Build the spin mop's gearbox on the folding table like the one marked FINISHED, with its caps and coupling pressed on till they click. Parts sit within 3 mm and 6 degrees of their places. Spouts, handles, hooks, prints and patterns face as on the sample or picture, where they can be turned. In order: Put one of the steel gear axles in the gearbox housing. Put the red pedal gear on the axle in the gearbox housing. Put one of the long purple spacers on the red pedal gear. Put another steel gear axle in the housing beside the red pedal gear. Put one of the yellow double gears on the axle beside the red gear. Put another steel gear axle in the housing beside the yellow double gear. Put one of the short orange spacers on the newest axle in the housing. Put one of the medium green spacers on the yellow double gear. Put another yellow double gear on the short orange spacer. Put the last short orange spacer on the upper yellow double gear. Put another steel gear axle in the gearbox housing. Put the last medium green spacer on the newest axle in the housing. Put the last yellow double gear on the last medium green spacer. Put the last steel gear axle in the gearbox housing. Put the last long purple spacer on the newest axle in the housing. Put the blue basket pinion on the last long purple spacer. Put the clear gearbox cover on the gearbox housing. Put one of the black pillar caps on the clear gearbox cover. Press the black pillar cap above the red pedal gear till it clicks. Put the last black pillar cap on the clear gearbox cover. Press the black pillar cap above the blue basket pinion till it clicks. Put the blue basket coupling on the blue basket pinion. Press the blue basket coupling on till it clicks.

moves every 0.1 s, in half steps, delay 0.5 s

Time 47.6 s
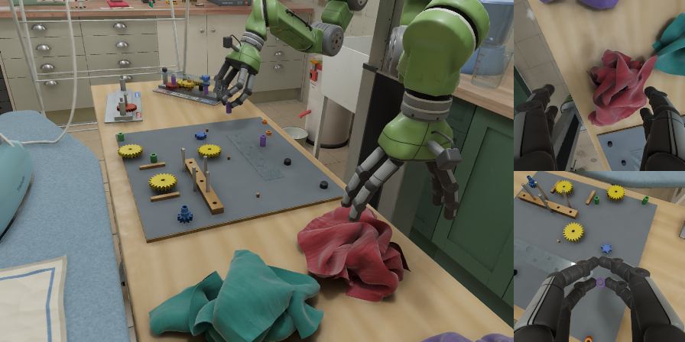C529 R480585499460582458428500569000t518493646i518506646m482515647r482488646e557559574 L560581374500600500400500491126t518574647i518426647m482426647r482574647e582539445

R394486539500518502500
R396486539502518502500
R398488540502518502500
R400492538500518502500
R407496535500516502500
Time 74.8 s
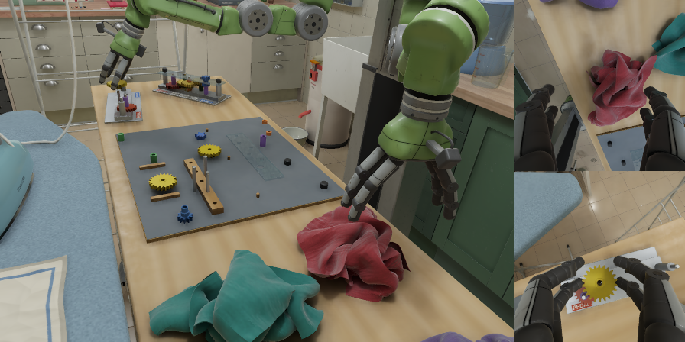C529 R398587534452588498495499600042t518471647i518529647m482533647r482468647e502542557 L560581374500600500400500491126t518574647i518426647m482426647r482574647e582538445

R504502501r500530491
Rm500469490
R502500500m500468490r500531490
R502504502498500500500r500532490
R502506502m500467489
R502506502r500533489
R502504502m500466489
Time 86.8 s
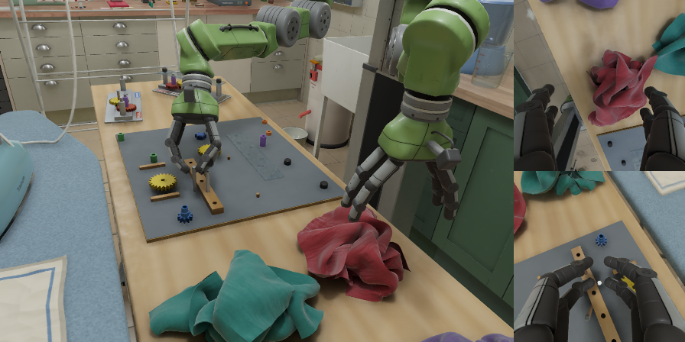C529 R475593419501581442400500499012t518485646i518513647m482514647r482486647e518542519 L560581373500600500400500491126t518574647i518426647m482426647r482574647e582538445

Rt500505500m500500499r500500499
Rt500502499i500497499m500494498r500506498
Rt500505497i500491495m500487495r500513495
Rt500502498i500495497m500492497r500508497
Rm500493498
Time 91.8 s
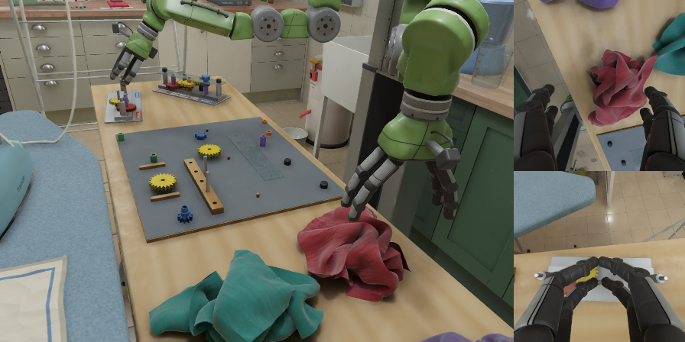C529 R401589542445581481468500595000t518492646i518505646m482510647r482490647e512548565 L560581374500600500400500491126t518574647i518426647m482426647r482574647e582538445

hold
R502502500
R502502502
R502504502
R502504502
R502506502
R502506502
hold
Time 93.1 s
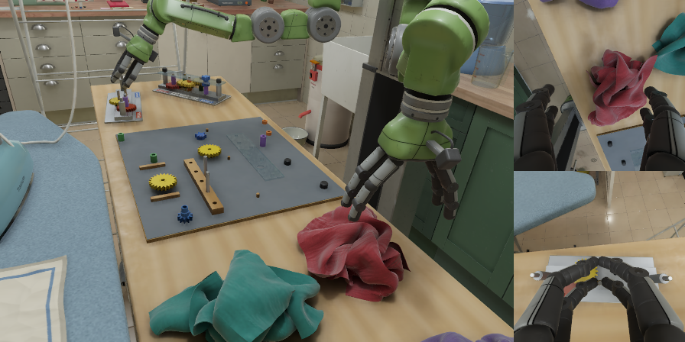C529 R402590542445581481468500595000t518492646i518505646m482510647r482491647e512549565 L560581374500600500400500491126t518574647i518426647m482426647r482574647e582538445

R502490502
Rm500492497
hold
hold
hold
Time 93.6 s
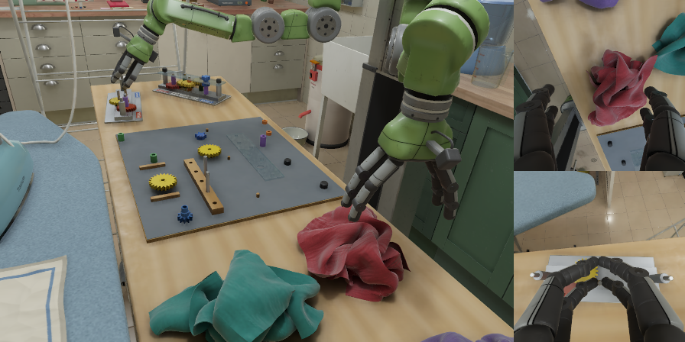C529 R402591542445581481468500595000t518492646i518505646m482510647r482490647e512548565 L560581374500600500400500491126t518574647i518426647m482426647r482574647e582538445

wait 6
R502502502
R502504502
R502506502
R502506502
Rt500502499
hold
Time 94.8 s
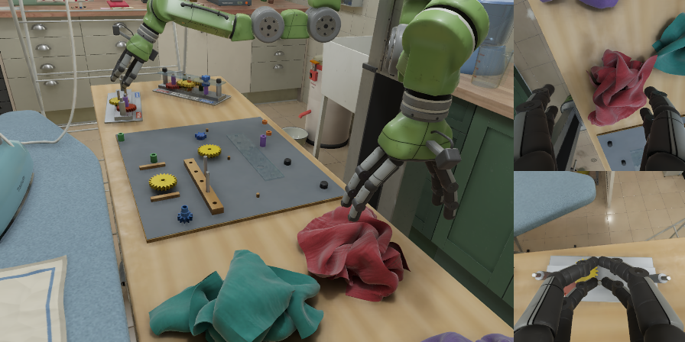C529 R402590542445581481468500595000t518492646i518505646m482510648r482490647e512548565 L560581374500600500400500491126t518574647i518426647m482426647r482574647e582538445

hold
hold
R502504500
R502508500
R502510502
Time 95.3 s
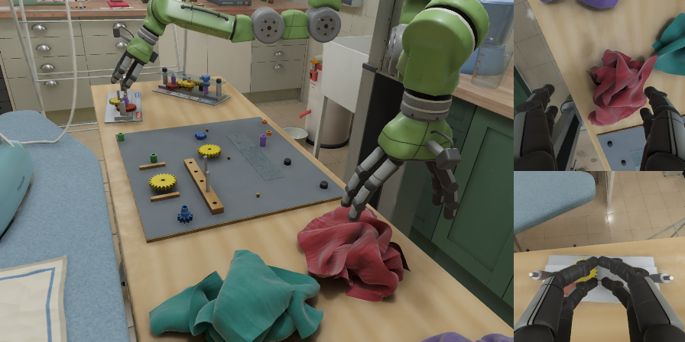C529 R402591543445581481468500595000t518492646i518505646m482510648r482490647e512549565 L560581374500600500400500491126t518574647i518426647m482426647r482574647e582538445

R502506502i500497498
Rt500499500i500501499m500496498r500504498
Rt500494501i500508501m500502499r500497499
Rt500491501i500512501m500507499r500493499
Rm500507499r500493499
Rr500494500
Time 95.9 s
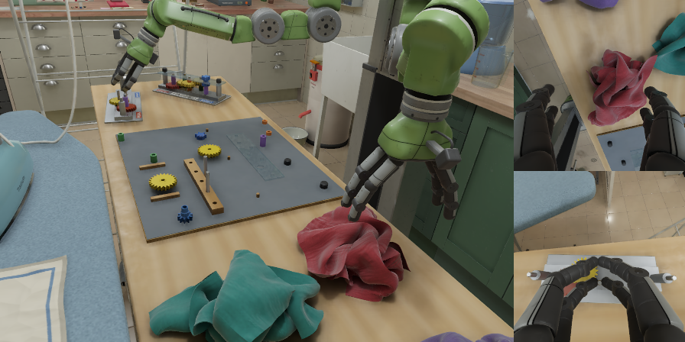C529 R402593542445581481468500595000t518492646i518505646m482510648r482490647e512549565 L560581374500600500400500491126t518574647i518426647m482426647r482574647e582538445

Rr500497500
hold
hold
hold
hold
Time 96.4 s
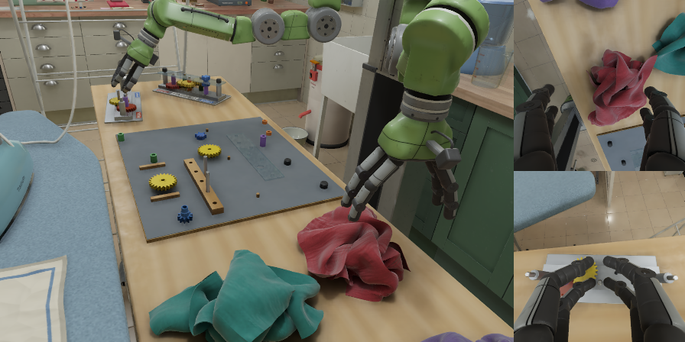C529 R402593542445581481468500595017t518483647i518516647m482516646r482484646e512549565 L560581374500600500400500491126t518574647i518426647m482426647r482574647e582538445

hold
hold
hold
hold
hold
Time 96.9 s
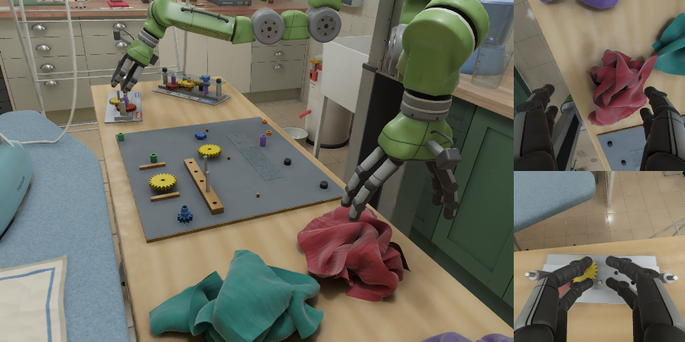C529 R402593542445581481468500595019t518483647i518517647m482518646r482482646e512549565 L560581374500600500400500491126t518574647i518426647m482426647r482574647e582538445

hold
hold
hold
hold
hold
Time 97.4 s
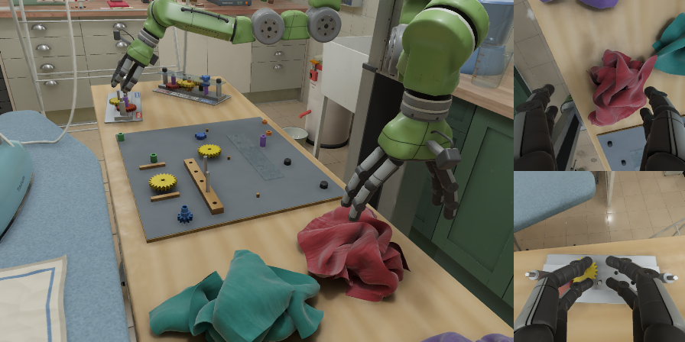C529 R402593542445581481468500595019t518483647i518517647m482518646r482482646e512549565 L560581374500600500400500491126t518574647i518426647m482426647r482574647e582538445

hold
hold
hold
hold
hold
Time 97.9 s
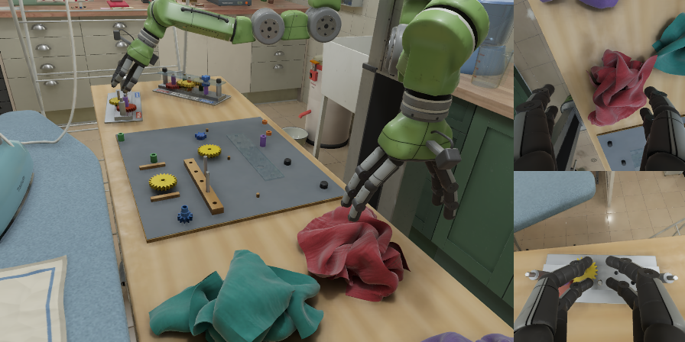C529 R402593542445581481468500595019t518483647i518517647m482518646r482482646e512549565 L560581374500600500400500491126t518574647i518426647m482426647r482574647e582538445

hold
R502490502
R502480500
R505470497
R510466488500498502500t500497500i500503500m500502500r500498500
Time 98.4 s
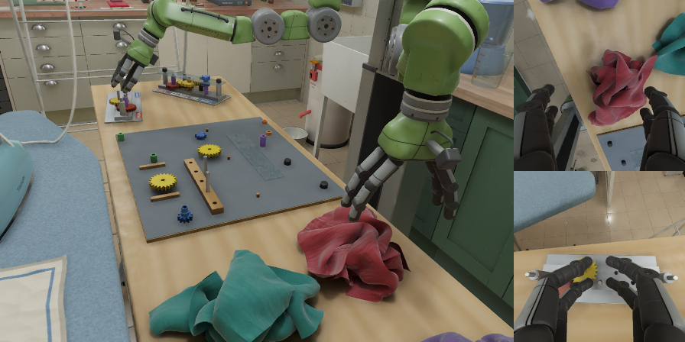C529 R402593542445581481468500595019t518483647i518517647m482518646r482482646e512549565 L560581374500600500400500491126t518574647i518426647m482426647r482574647e582538445

R523470471500494502500t500496500m500503500r500497500
R534474453500490502500
R549482435500484502500
R559488425499482504500
R567492416497480504500
R569494414497478504500
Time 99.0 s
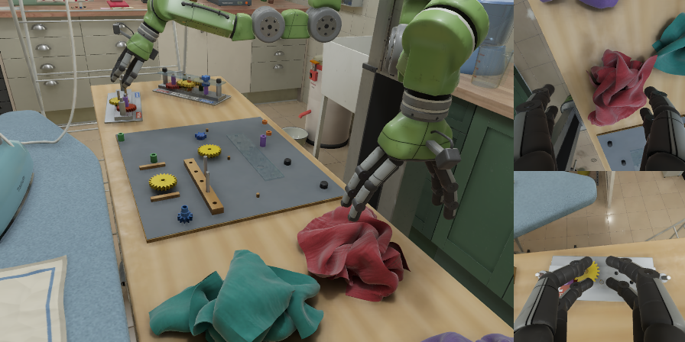C529 R404586539445581480466500594023t518481647i518519647m482519646r482481646e514548565 L560581374500600500400500491126t518574647i518426647m482426647r482574647e582538445

R575500417498478502500
R578502420496478501500
R584502425495476503500
R588504432495476503500
R595506441495476503500
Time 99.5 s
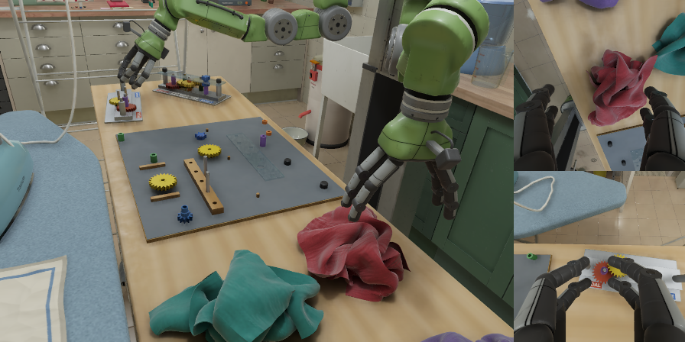C529 R417583521446579472453499588025t518479647i518520647m482520646r482479646e524549562 L560581374500600500400500491126t518574647i518426647m482426647r482574647e582538445

R600504448495474503500
R604506459496474501500
R607506469496474501500
R609506480496476501500
R614506487495476503500
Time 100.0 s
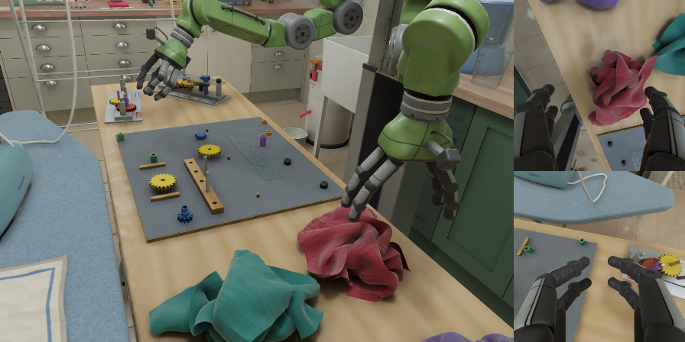C529 R441584499451576458435499576025t518479647i518520647m482520646r482479646e538552563 L560581374500600500400500491126t518574647i518426647m482426647r482574647e582538445

R614508497496476501500
R613510503496476501500
R612510509496476501500
R611514514496478501500
R601514517496480501500
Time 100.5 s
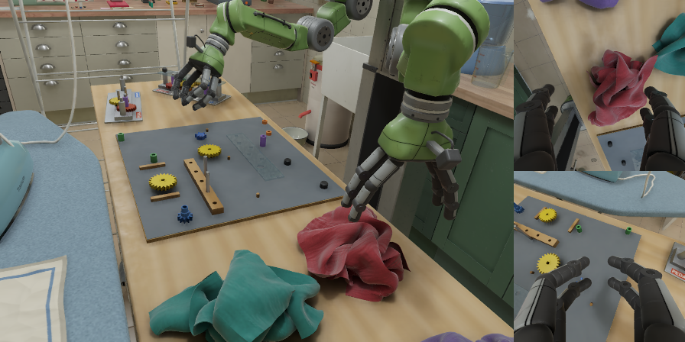C529 R466585491458574447421499562025t518479647i518520647m482520646r482479646e554554572 L560581374500600500400500491126t518574647i518426647m482426647r482574647e582538445

R590516517496482499500
R577518515498484500500
R564520515498486500500
R549522512498490500500
R535522508498494500500
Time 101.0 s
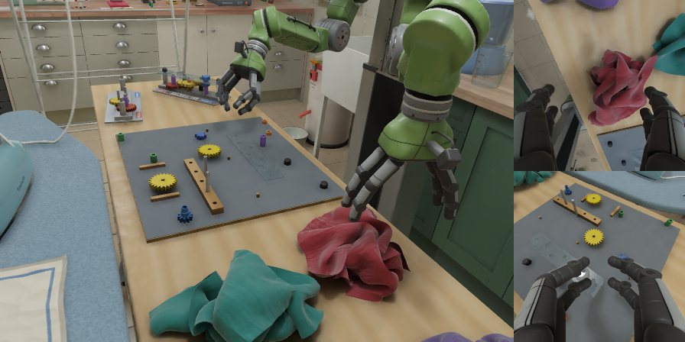C529 R498588492468571437410499544025t518479647i518520647m482520646r482479646e568560588 L560581374500600500400500491126t518574647i518426647m482426647r482574647e582538445

R521518506500496498500
R512514504
R504508503
Re495560493
hold
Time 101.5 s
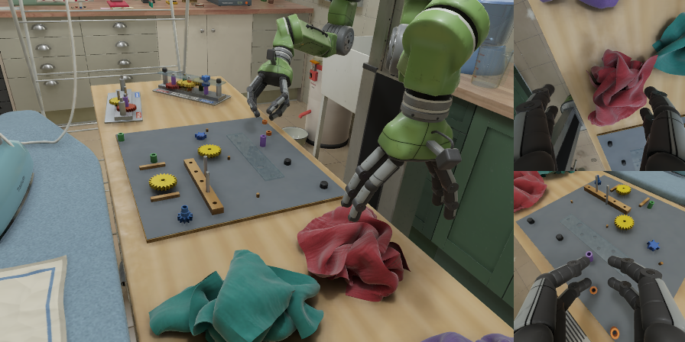C529 R513592495475570433406499535025t518479647i518520647m482520646r482479646e573563599 L560581374500600500400500491126t518574647i518426647m482426647r482574647e582538445

hold
R502506502e500512500 Le500498500
R502514502
R500522502
R500524502
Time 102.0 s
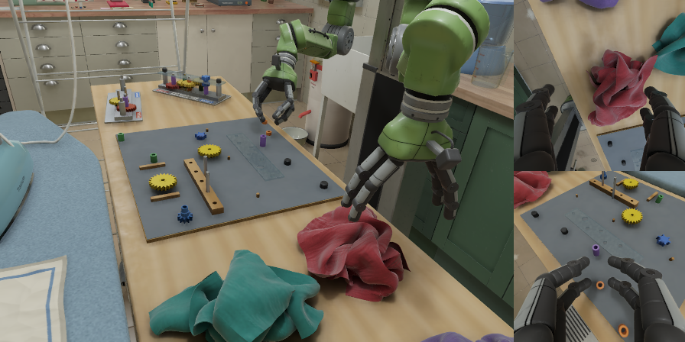C529 R515595495476570433406500533025t518479647i518520647m482520646r482479646e574563600 L560581374500600500400500491126t518574647i518426647m482426647r482574647e582538445

R502526502
R502520502
R500514502
R500508502
R502504502
